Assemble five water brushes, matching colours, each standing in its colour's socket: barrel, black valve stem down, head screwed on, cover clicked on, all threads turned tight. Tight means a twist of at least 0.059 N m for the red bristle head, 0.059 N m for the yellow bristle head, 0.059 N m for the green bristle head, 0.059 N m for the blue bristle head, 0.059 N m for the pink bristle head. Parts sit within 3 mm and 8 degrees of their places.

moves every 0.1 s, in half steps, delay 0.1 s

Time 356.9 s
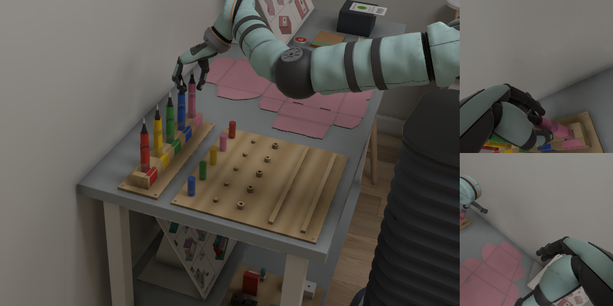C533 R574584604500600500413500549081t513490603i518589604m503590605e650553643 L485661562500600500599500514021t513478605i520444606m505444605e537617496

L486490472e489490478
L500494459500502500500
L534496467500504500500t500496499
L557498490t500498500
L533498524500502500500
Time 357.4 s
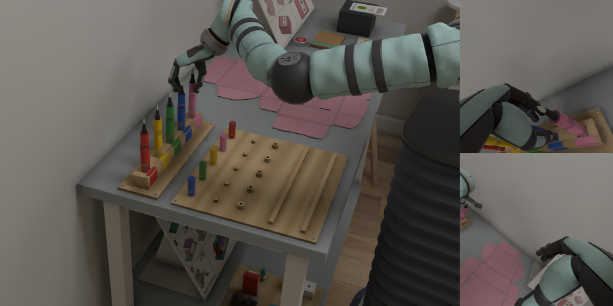C533 R574584604500600500413500549081t513490603i518589604m503590605e650553643 L485660556500600500599500512022t513478605i520444606m505444605e535618488

L502496551
L497496564500502500500
L497498566502504500500
L471500537500506500500t500501500
L450496496
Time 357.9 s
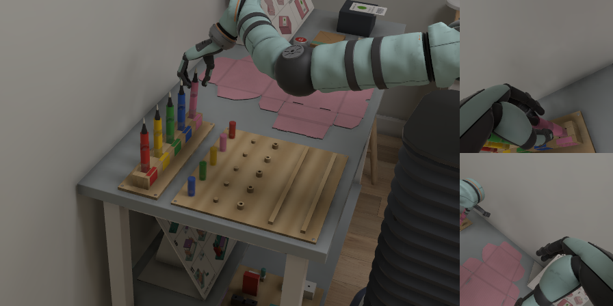C533 R574584604500600500413500549081t513490603i518589604m503590605e650553643 L487661568500600500600500510021t513477605i520443606m505443605e538615501

L472494465
L502496449502504502500
L505496444
L506498448500502500500
L533500461t491498499e494508452
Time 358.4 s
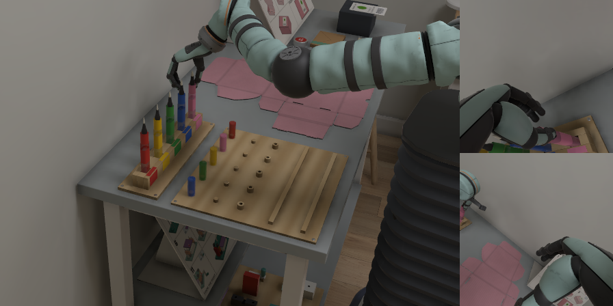C533 R574584604500600500413500549081t513490603i518589604m503590605e650553643 L482660561500600501600500507023t521479605i520444606m505444605e536617492

L553500477498502500500t487497500
L534498516500504498500t494497499
L504498548500504498500t499499500
L499498564
L498498562500502500500
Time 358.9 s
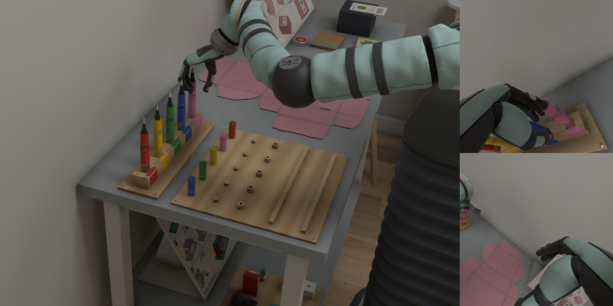C533 R574584604500600500413500549081t513490603i518589604m503590605e649553643 L488661561500600499600500505021t512477604i518445605m505444605e537617493

L475496548504506499500i503498500
L451498510i502501500
L472496473500504502500
L500496449
L502496440502504500500
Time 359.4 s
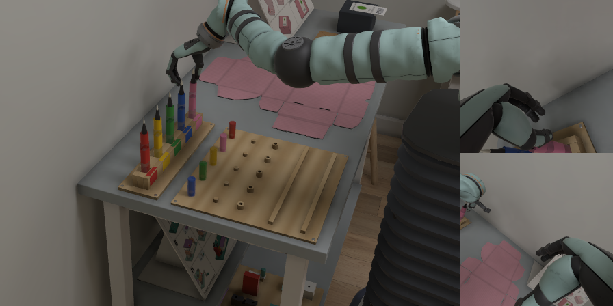C533 R574585606500600499413500549081t513490603i518589604m503590605e650553643 L482661566500600499600500502021t512477605i520444606m505444605e537615498

L503496444
L530498455498502500500t491500500i499500500
L552500473t483496500e497510464
L534500516500504500500t494498499
L506498550t499499500
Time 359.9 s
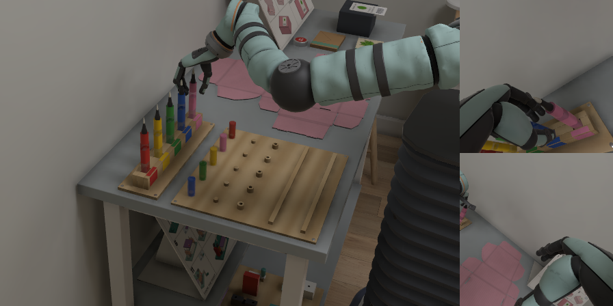C533 R574584604500600500413500549081t513490603i518589604m503590605e650553643 L489661556499600500600501500022t512478605i520444606m505444605e535618485

L503498565500502498500t501500500
L505496566502504500500
L473496538
L451496502500504500500
L469496469
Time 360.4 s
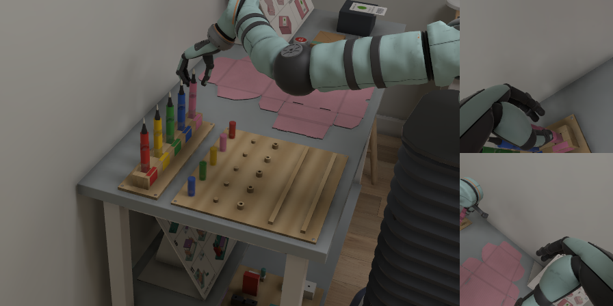C533 R574585605500600500413500549081t513490603i518589604m503590605e650553643 L484661568500600499600500497022t512477605i520443606m505444605e537615498

L496496450502502502500
L499496443502502502500
L499496447500504500500
L528500456t491499500
L551500471498500500500t487499500e499510464
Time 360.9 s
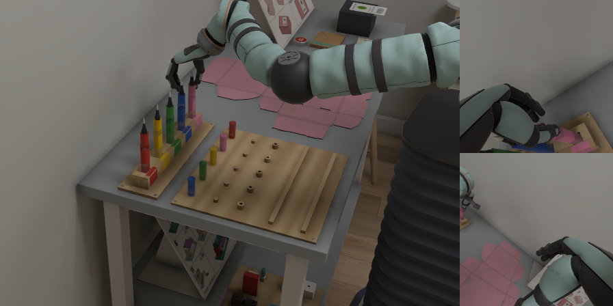C533 R575584605500600500413500549081t513490603i518589604m503590605e650553643 L483661559500600501600500494022t526478604i520444606m505444605e535617487

L535496513500492500500t494499499
L504498542500480498500t498500500
L487502535498472498500t499500500
L483502516498474500500i501500500
L491500506500484502500t501500500
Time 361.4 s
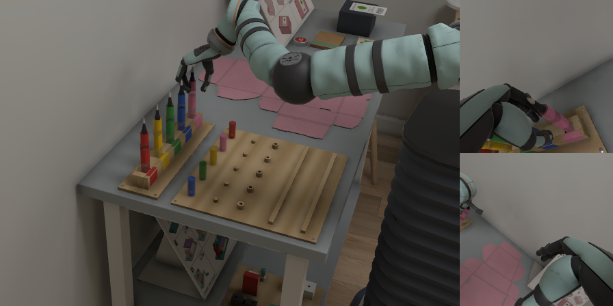C533 R574584604500600500413500549081t513490603i518589604m503590605e650553643 L486662561501600500600499510022t512478605i519443606m505444605e537617494

hold
hold
L501496494
hold
hold
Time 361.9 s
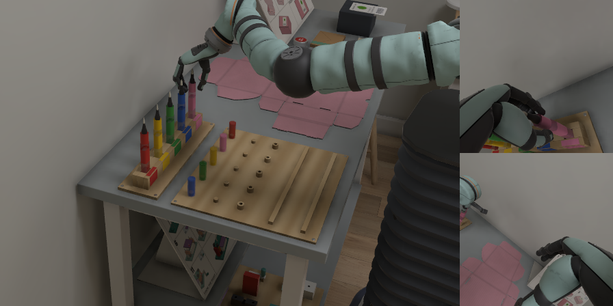C533 R574584604500600500413500549081t513490603i518589604m503590605e650553643 L485662562500600500599500515022t513478605i520444606m505444605e537617495

L494492499
L483486495500502500500
L482488479
L490492461500502500500
L521496463500504500500
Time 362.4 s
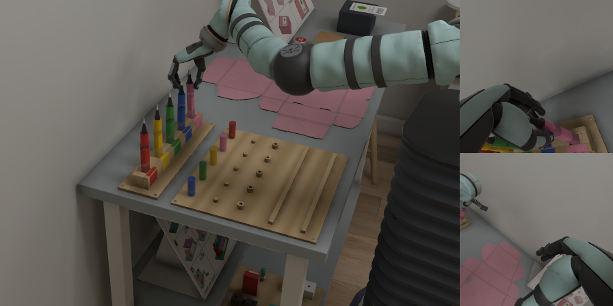C533 R574584605500600500413500549081t513490603i518589604m503590605e650553643 L482660559500600500599500513024t513480605i520444606m505444605e536616492

L555498479t499498500
L547498509500502500500
L513498542500502500500
L496498560500502498500
L499498564500504498500
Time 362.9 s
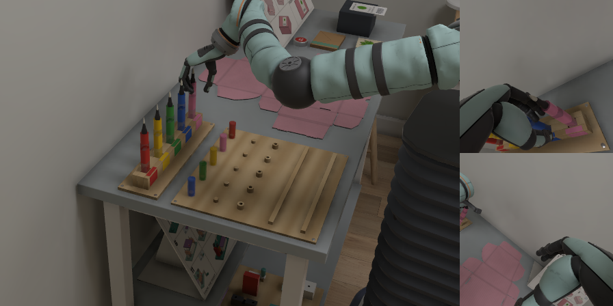C533 R574584604500600500413500549081t513490603i518589604m503590605e650553643 L488661561500600499599500511022t512478605i519443606m505444605e537618494

L483498548
L453496510500504502500
L460494475e492486489
L492496453502502502500e483502455
L507498444502504500500
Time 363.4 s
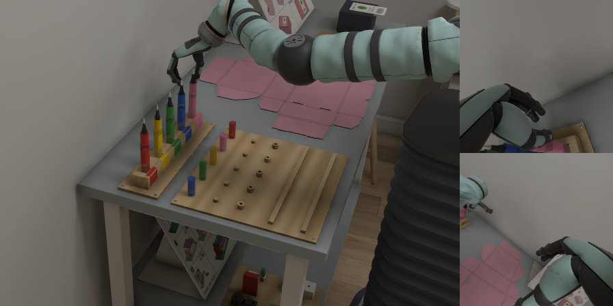C533 R574584605500600500413500549081t513490603i518589604m503590605e650553643 L481661565500600499600500508022t512478605i520444606m505444605e536615497

L501496445
L520498455500502500500
L551500467498502500500t488498499
L544498497t487497499
L513498536500502500500t497499500
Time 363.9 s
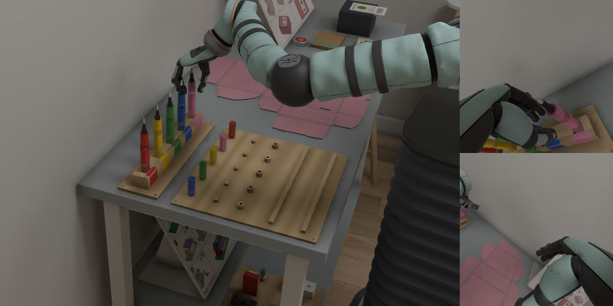C533 R574584605500600500413500549081t513490603i518589604m503590605e650553643 L489661556500600500600500506022t514478605i520444606m505444605e535618486

L498498560500504500500
L501498567t502500500
L486498554502504500500t501500500i501499500
L453498518500504500500i501501500
L460496482500504500500
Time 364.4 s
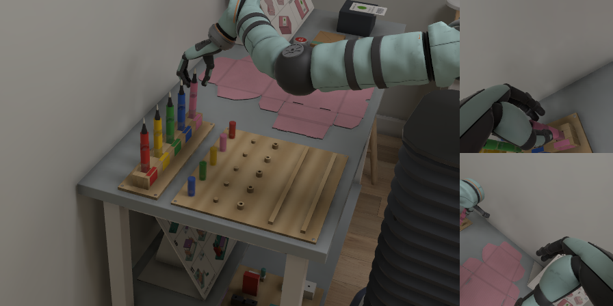C533 R574584604500600500413500549081t513490603i518589604m503590605e650553643 L485661568500600500600500504021t512477605i520444605m505443605e538615500

L491494455
L505496442502504502500e482506442
L499496443
L517498452498502500500
L549500461498502500500
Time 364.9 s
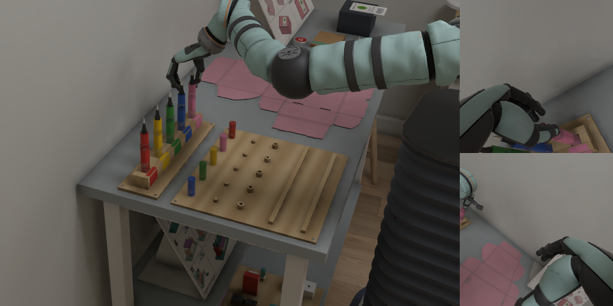C533 R575584605500600500413500549081t513490603i518589604m503590605e650553643 L483661559500600501600500501025t527481605i520444606m505444605e535616487

L544498497500504500500t490497499
L513498536500504498500t497499499
L502498561t500499500
L508498568500502500500t501500500
L491498555502504500500i501499500
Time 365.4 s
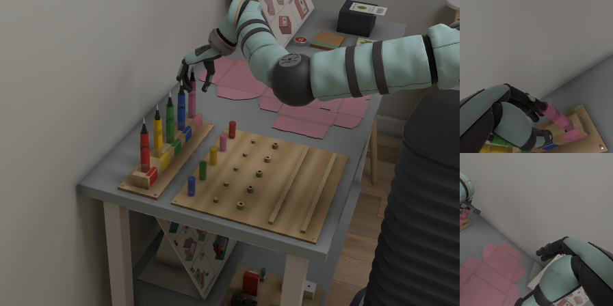C533 R574584603500600500413500549081t513490603i518589604m503590605e649553642 L488661561500600498600500500020t512477604i516446605m505444605e536617493

L459496541504508499500i505497500
L457498499
L489496464502504502500i501500500
L503494442
L498494437502504500500
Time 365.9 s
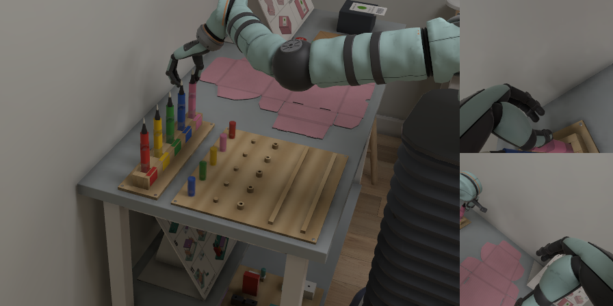C533 R574585606500600499413500549081t513490603i518589604m503590605e650553643 L482661564500600500600500496021t514477604i520443605m505444605e535616491

L514498448t494500500e492502451
L545498460498502500500t487500501
L547498499500496500500t491498499
L516498540500484498500t497499500
L493500544498476498500t499499500
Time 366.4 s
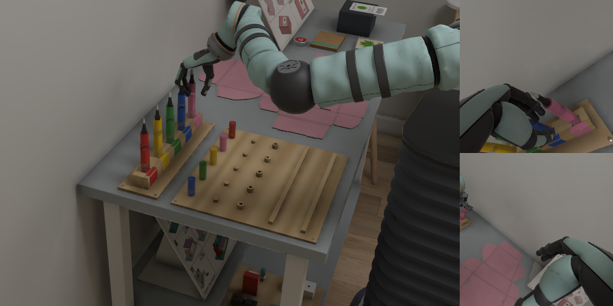C533 R574584604500600500413500549081t513490603i518589604m503590605e650553643 L489661557500600501600500497022t512478604i520444605m505444605e535617487

L482502522498472500500
L487500509500478500500
L496498499
hold
hold
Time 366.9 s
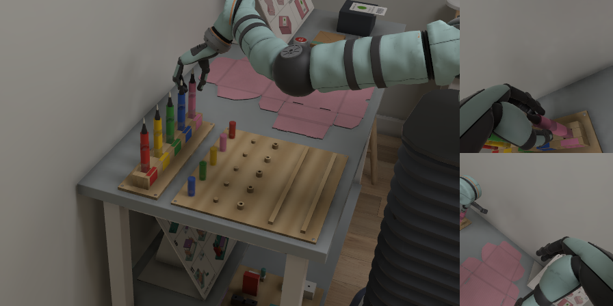C533 R574584605500600500413500549081t513490603i518589604m503590605e650553643 L485662562501600499599499515021t512477605i520444605m505444605e537616495

hold
hold
L500496500
L500496500
hold
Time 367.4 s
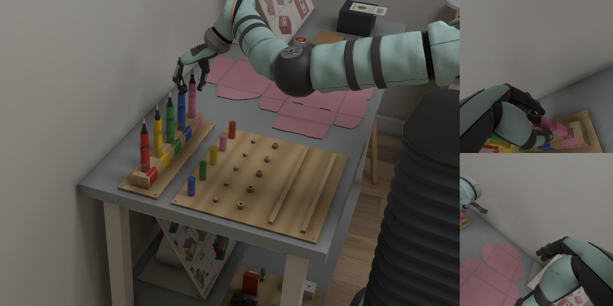C533 R574584605500600500413500549081t513490603i518589604m503590605e650553643 L485662562501600499599500514021t512477605i520444605m505444605e537616495

L502496498
hold
hold
L489492496
L480486492500502502500
L485488475
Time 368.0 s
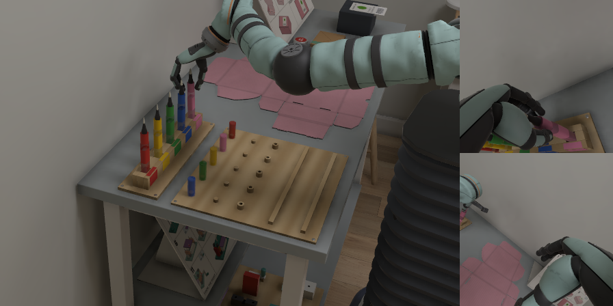C533 R574584605500600500413500549081t513490603i518589604m503590605e650553643 L483661562500600500599500514023t512479605i520444605m505444605e536615495

L498494460502502500500
L530496465t500497499
L558498486500502500500
L537498521
L504498548500502500500
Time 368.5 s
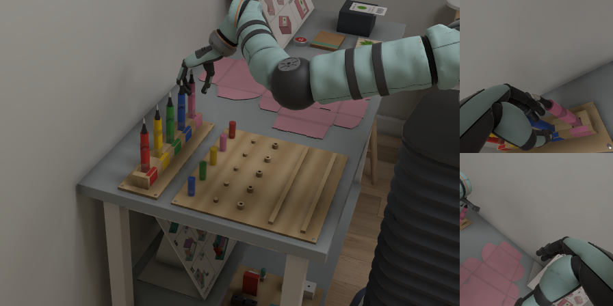C533 R574584604500600500413500549081t513490603i518589604m503590605e650553643 L489660556500600500599500512021t513477604i520444605m505444605e535618487

L496498562500504498500
L498498562
L472498532
L448496494500504502500
L469496466e487490478
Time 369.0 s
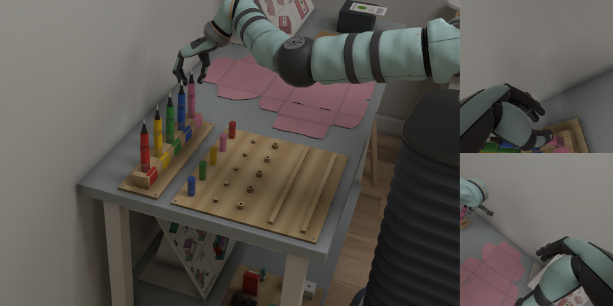C533 R574584605500600500413500549081t513490603i518589604m503590605e650553643 L482661568501600499600499510021t513477604i520443605m505444605e538614502

L500496451
L507496445500502500500
L506498448500502500500
L531500459500502500500t491501500
L556498474
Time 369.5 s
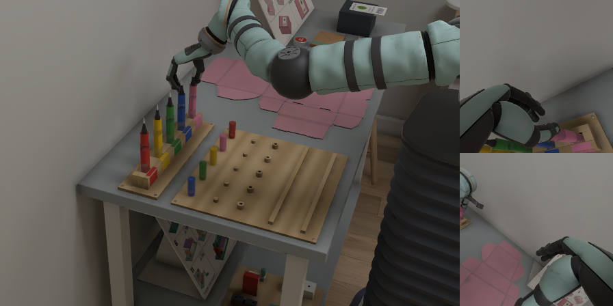C533 R574585606500600499413500549081t513490603i518589604m503590605e650553643 L485661558500600500600500508023t523479604i520444605m505444605e535616488

L536498505500504500500t486498500
L504498542t497499500
L499498564t501500500
L499498566500502500500t502500500
L475498540500504500500
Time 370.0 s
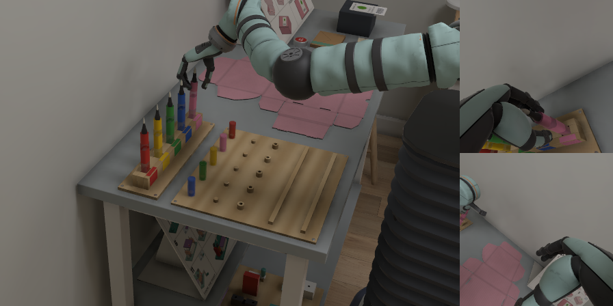C533 R574584604500600500413500549081t513490603i518589604m503590605e650553643 L488661567500600500600500506023t512478604i520443605m505443605e537616498

L451496500500504500500
L467494468
L498496449502502502500
L505498444500502502500
L502498449500502500500e488502449
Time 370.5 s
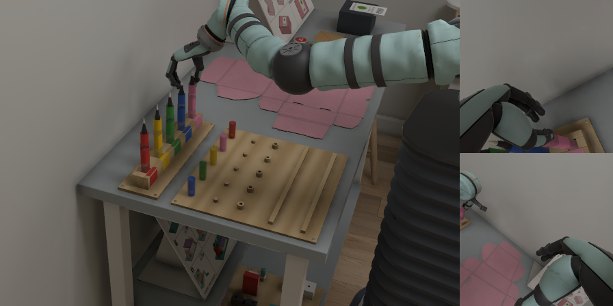C533 R574584604500600500413500549081t513490603i518589604m503590605e650553643 L482661561500600501600500503022t520478605i520444605m505444605e536616492

L528500458498502500500t491499500e492504451
L553500471498504500500t488499500
L538498507t488497499
L509498543500502498500t497499500
L501498563500502498500t499500500
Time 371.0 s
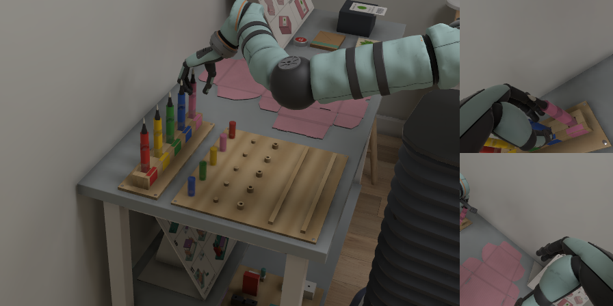C533 R574584603500600500413500549081t513490603i518589604m503590605e650553643 L488661560500600500600500501021t511477604i520444605m505444605e535617489

L501498565t502500500
L475498540500504500500i501502500
L452496504
L467496470
L496496448500502502500
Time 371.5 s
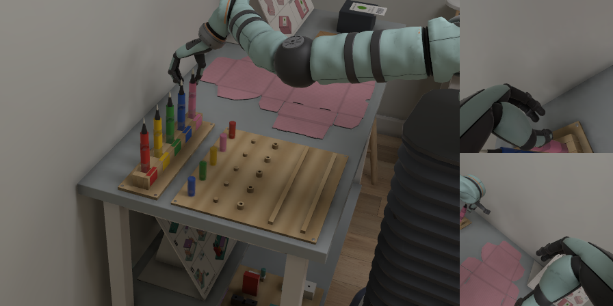C533 R574585605500600500413500549081t513490603i518589604m503590605e650553643 L482661568501600500600499499021t513477604i520444605m505444605e537614499

L501496445500504502500
L499498447
L526498456500502500500t491500500
L551498467t487500501e495508456
L537498503500504498500t487498500
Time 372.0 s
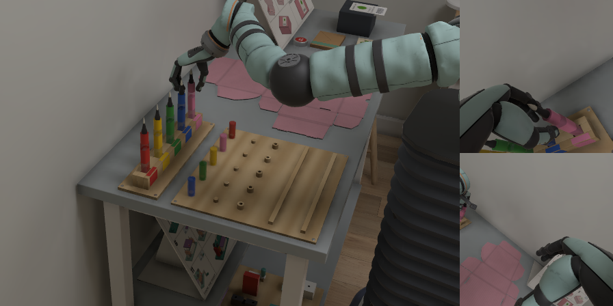C533 R574585605500600500413500549081t513490603i518589604m503590605e650553643 L487661556499600500600501497022t515478605i520444605m505444605e534617483

L511498543t497499500
L505498564
L505498564500502500500t501500500
L478498541500504500500t501500500
L450496506500502502500
